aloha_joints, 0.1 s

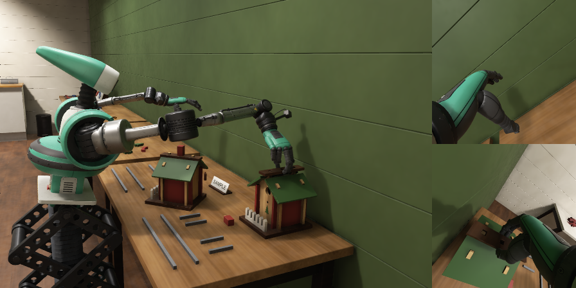R joints 116 35 -104 50 65 -98 102, 665 -420 208, 8 -1 -100, -1 -100 1, 33, tips 14 22 124, 23 69 126, 6 70 125, -10 43 56, -22 42 51. L joints 116 81 -91 119 54 -44 48, 593 280 289, 54 -8 -84, -83 12 -55, 96, tips 15 18 120, 21 -111 122, 4 -111 123, -13 -112 119, -28 -109 99. Torso joints 196. Base. Camera -86 -1433 576, 42 88 -23, 90 -43 2
[2.020, 1.408, -1.590, 2.082, 0.939, -0.760, 0.836, 1.00, 0.015, 0.018, 0.120, 0.021, -0.111, 0.122, 0.004, -0.111, 0.123, -0.013, -0.112, 0.119, -0.028, -0.109, 0.099, 2.021, 0.609, -1.813, 0.875, 1.133, -1.719, 1.774, 0.34, 0.014, 0.022, 0.124, 0.023, 0.069, 0.126, 0.006, 0.070, 0.125, -0.010, 0.043, 0.056, -0.022, 0.042, 0.051, 0.196, 0.000, 0.000, 0.000]

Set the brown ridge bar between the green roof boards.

[2.020, 1.407, -1.590, 2.082, 0.939, -0.760, 0.836, 1.00, 0.015, 0.018, 0.120, 0.021, -0.111, 0.121, 0.004, -0.111, 0.122, -0.013, -0.112, 0.119, -0.028, -0.109, 0.099, 2.017, 0.604, -1.812, 0.861, 1.132, -1.714, 1.768, 0.19, 0.015, 0.039, 0.120, 0.022, 0.059, 0.123, 0.006, 0.063, 0.123, -0.011, 0.042, 0.056, -0.022, 0.042, 0.051, 0.196, 0.000, 0.000, 0.000]
